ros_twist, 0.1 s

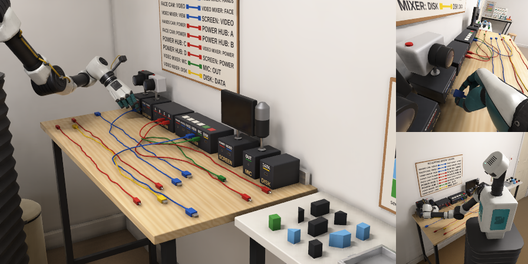R 459 -514 47, 27 -40 -88, -82 -57 1, 7, tips 16 32 125, 15 63 125, 6 45 65, -10 42 57, -21 41 52. Base. Camera -1548 -973 600, 95 10 -31, 9 -100 -3

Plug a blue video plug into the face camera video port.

twist: {linear: {x: -0.004, y: 0.001, z: 0.005}, angular: {x: 0.00, y: 0.00, z: 0.00}}
gripper: {position: 0.000}
thumb: {thumb_x: 0.000, thumb_y: 0.000, thumb_z: 0.000}
index: {index_x: 0.000, index_y: 0.000, index_z: 0.000}
middle: {middle_x: 0.000, middle_y: 0.000, middle_z: 0.000}
ring: {ring_x: 0.000, ring_y: 0.000, ring_z: 0.000}
little: {little_x: 0.000, little_y: 0.000, little_z: 0.000}
cmd_vel: {linear: {x: 0.000, y: 0.000}, angular: {z: 0.00}}
